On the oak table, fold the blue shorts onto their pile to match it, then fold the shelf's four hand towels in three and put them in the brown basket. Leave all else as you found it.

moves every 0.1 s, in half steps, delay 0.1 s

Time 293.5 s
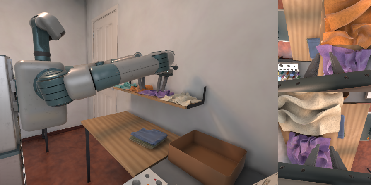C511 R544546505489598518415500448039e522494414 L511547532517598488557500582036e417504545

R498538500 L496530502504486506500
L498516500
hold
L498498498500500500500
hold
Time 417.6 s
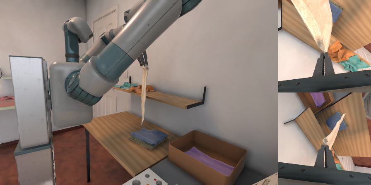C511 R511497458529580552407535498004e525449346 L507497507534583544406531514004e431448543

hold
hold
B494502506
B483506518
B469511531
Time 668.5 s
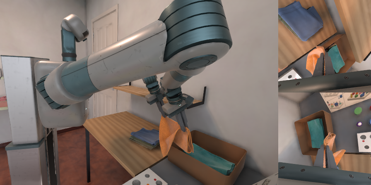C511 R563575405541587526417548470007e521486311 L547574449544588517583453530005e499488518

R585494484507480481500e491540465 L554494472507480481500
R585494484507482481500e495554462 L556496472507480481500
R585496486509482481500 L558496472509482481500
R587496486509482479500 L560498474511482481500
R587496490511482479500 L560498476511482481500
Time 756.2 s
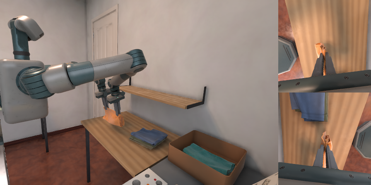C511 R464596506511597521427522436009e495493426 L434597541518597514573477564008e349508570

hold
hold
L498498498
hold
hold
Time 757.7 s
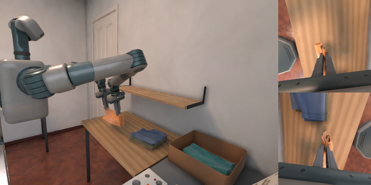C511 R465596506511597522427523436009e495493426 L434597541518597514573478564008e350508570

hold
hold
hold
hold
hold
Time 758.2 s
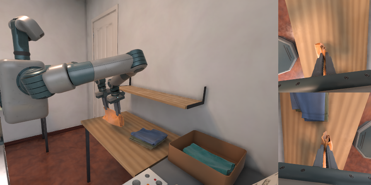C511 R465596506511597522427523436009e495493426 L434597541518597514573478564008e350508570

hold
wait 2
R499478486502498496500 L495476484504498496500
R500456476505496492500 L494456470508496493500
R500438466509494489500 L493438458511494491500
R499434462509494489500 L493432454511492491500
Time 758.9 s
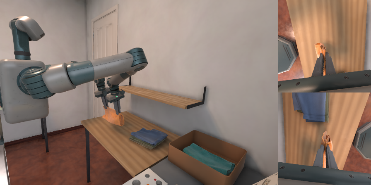C511 R465592504513596524428525435009e496491424 L433593538520597516572475565008e349507570

R499434462509494489500 L493432454511492491500
R499434464507494489500e498460452 L493434456509492491500e517450481
R499434464507494489500e496460452 L493434456509494491500
R500438466507494489500e496462452 L491436459509494491500
R498454474 L492454471
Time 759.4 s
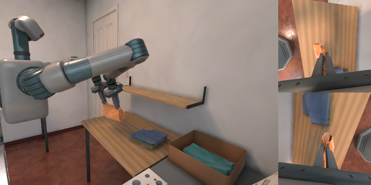C511 R465579496518593530433535434009e496483412 L432579529525594524566465566008e353496566

R499476486504496496500
hold
hold
R498498500
hold
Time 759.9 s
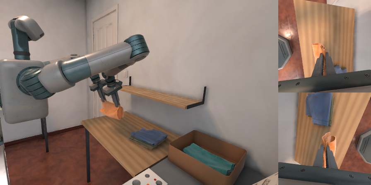C511 R465575494520592533435537434009e496480407 L432575526526593526565463566008e354492564

hold
hold
L496496498
hold
hold
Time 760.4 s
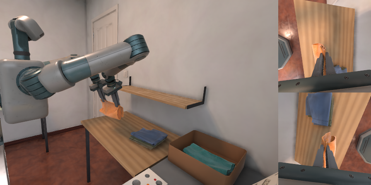C511 R465575494520592533435537434009e496480407 L432575526526593526565463566008e354492564

hold
hold
hold
hold
hold
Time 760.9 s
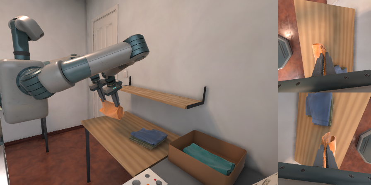C511 R465575494520592533435537434009e496480407 L432574526526593526565463566008e354492564

hold
hold
hold
hold
B501499498
B506496490
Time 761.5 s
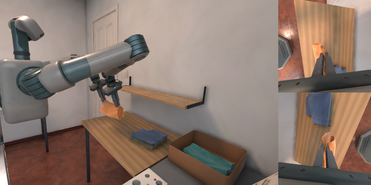C511 R465575494520592533435537434009e496480407 L432575526526593526565463566008e354492564

B515490477
B523484463
B530479451
B536474441
B541470433
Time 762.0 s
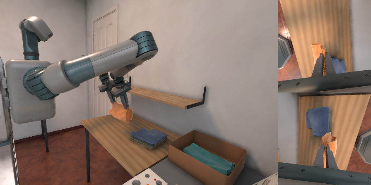C511 R487575481524592530428537442009e505480394 L458575517530593523573463558008e380492565

B543468428
L498496496502500500500 B544467425
B544467426
B542469429
B538472435
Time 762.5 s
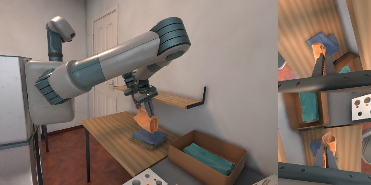C511 R528575443531592523415538464009e521480355 L510575485535593514585463536008e447492553

B533476444
B527480455
B520486467
B512492481
hold
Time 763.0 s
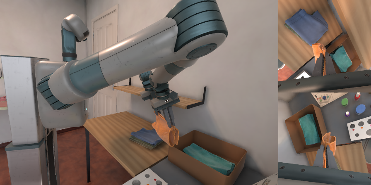C511 R548575413534592517410538479009e526480324 L537575457536593509590463520008e491491533

hold
hold
hold
hold
hold
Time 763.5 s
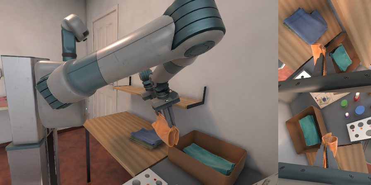C511 R547574413535592517410538479009e526480323 L537574457537593508590462520008e493492532

hold
hold
R496498502500500500500
R498498500
hold
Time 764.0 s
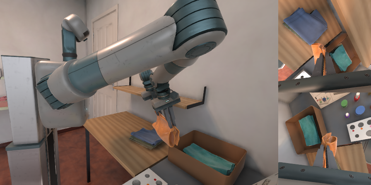C511 R548575413535592517410538479009e526480323 L537574457537593508590462520008e494492532

hold
hold
hold
hold
hold
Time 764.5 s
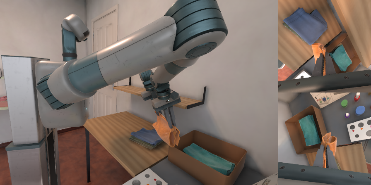C511 R548575412534592517410537479009e526480323 L537574457537593508590462520008e494492532

R525498490502494494500 L515498487502494494500
R553496478503488488500 L532498472503486490500
R574496471505484486500 L545498461507482485500
R580496466507482483500 L549498456507480483500
R582496470509482481500 L551496460507480481500
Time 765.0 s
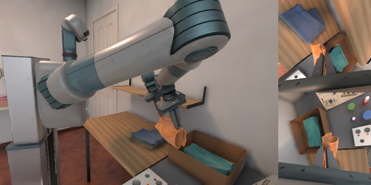C511 R556574409538590521413542474009e525482317 L543575453541590513587457526008e497492526

R582494474507480479500e484530449 L552496464507480481500
R583494478507480479500e485524459 L554496468507480481500
R583494480507480481500e487526465 L554496468507480481500
R583496480509482481500 L556496468507480481500
R585496480509482481500e493548462 L558496468509482481500
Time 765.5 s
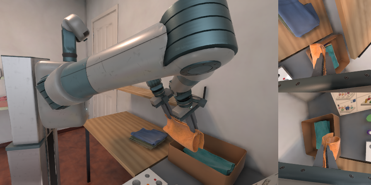C511 R574574404545584531424554464009e521488307 L554574445548584524576446536008e504492510

R587496480511484479500e495560464 L562496465511482481500
R589494479511484479500e496556468 L566498465511482481500
R589496481511484479500e496544476 L568498467513482481500
R589496485511484479500 L566498473513484481500
R584498496513484479500 L561500483513484481500
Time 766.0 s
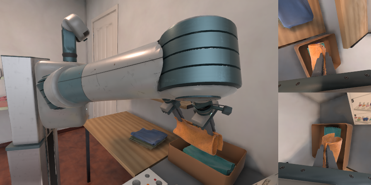C511 R593574399550575543436566460009e519498299 L569574437554576537564434540008e509495491

R579500506513484479500 L558500498513484481500
R570506521513488481500 L553506512511488483500e508524449
R567510533511492483500 L552512526511490483500e506524468
R561520542509496485500 L553522536511494485500e506530477
R562528546509496485500 L553530542511496487500
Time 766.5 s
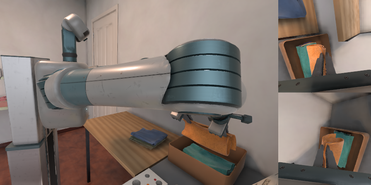C511 R610576402554565554449576460009e522504301 L581576438558565548552424540008e511499478

R560534546509498487500 L555536544511496487500
R557538544511498487500 L553540544509496487500
R553536542509498487500 L551538540509496489500
R547536537509498487500 L547536539507498489500e508560495
R543532537 L543534537507498491500e506564500
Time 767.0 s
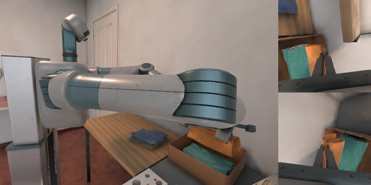C511 R622584411558557559456582464009e530513311 L593584446561557555544418536008e512508476

R541532533506500494500 L539536537e505564508
R539530533504500494500 L535534536504500496500e502552506
R534532532 L533532534e502542500
R530530530502500496500 L530532530502502496500e502538498
R526526526502502496500e517514541 L526528528502500496500e500544500
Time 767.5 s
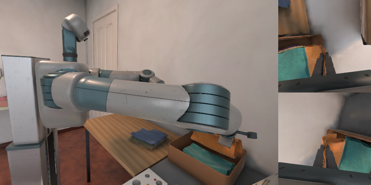C511 R631592418559553561459585466009e535520321 L602592453563553557541415534008e513518477

R517516519e512524533 L516520521e498538502
L507508514502500498500
R500500504502500498500
hold
hold
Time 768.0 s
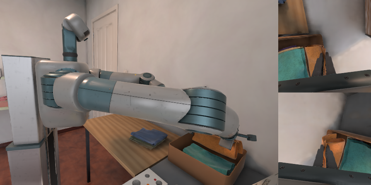C511 R634595421560552561460586467009e537524327 L605595456563552557540415533008e513523478

hold
L496498502
hold
hold
hold
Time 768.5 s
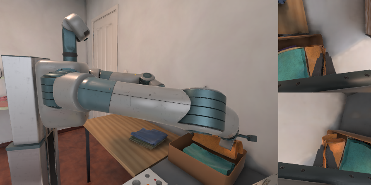C511 R634595421560551561460586467009e537524327 L605595456564552557540415533008e513523478

hold
hold
hold
hold
hold
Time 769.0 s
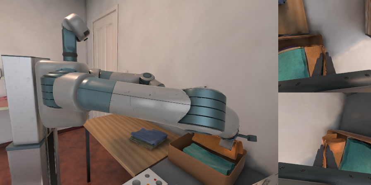C511 R634595421560551561460586467009e537524327 L605595456563552557540415533008e513523478

hold
hold
hold
hold
R494512502496504498500 L496510502498500500500
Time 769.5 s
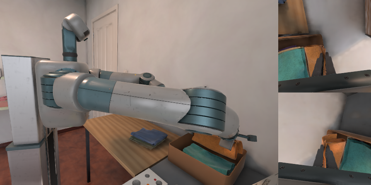C511 R634595421560551561460586467009e537524327 L605595456563552557540415533008e513523478

R492526503492510499500 L494522500496500502500
R488534499490510501500 L490530499496500504500
R487530493490510503500 L485530493494500506500
R479524486490506505500 L477526488493500509500
R470522480491502509500 L470522480491500511500
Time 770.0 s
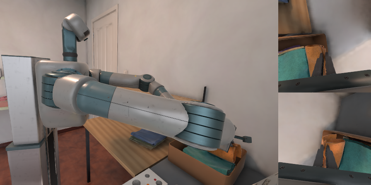C511 R633601420562556555457583465009e536532325 L604601455562556556543417535008e513526478

R466522476489500511500 L466522478489500511500
R468524476489500513500 L468524476489498513500
R468528478487500513500 L470528480487498513500
R470530480487500515500 L472530480487500515500
R470532480485500515500 L473532482487500515500
